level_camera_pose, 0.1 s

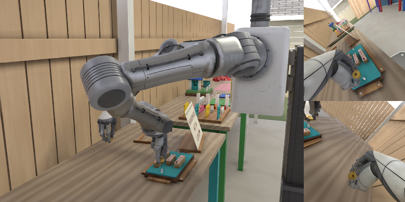R -204 453 1297, -1 100 1, -38 0 -93, 21, tips 15 29 134, 26 67 136, 7 66 135, -11 45 62. L 28 458 1070, 0 100 0, -33 0 -94, 22, tips 15 -30 134, 26 -69 136, 7 -67 135, -11 -47 60. Base. Camera 543, 0 21 98, 100 1 0
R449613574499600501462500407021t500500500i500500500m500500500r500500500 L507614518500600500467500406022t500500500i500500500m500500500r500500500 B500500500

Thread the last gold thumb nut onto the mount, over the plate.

R460612573500600500506500400006t501513496i499493498m500494497r500500499 L507615518500600500467500406007t500488497i499507498m500504499
